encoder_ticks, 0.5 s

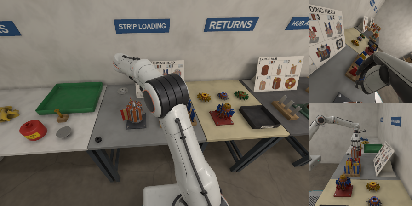R joints -24 37 71 -69 107 84, 681 124 190, 1 -1 -100, 3 -100 1, 16, tips 21 48 177, 34 85 178, 9 85 178, -14 57 94, -31 55 84. Torso joints 505. Base. Camera 24 150 756, 72 -6 -69, -9 -100 0
1779,2465,2854,1262,3267,3003,16,21,48,177,34,85,178,9,85,178,-14,57,94,-31,55,84,505,0,0,2048

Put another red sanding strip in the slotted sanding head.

1867,2468,2889,1286,3268,3057,16,21,48,177,34,85,178,9,85,178,-14,57,94,-30,56,84,505,0,0,2048
